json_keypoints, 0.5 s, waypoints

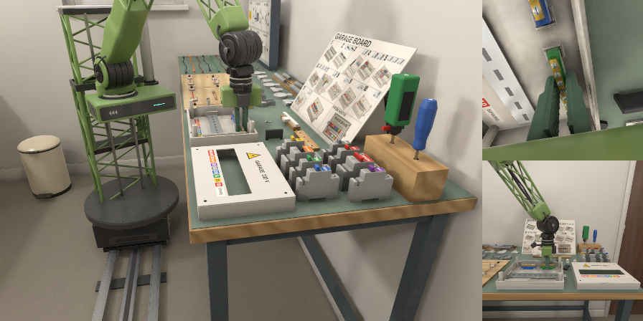R 835 136 8, 0 0 -100, 42 91 0, 10. Base. Camera 1594 -394 377, -73 51 -45, 57 82 0
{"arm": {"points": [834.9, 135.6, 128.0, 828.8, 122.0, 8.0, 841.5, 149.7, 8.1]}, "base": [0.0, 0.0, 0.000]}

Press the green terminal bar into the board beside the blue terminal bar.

{"arm": {"points": [834.8, 135.7, 125.0, 830.9, 126.8, 5.0, 839.3, 145.0, 5.0]}}
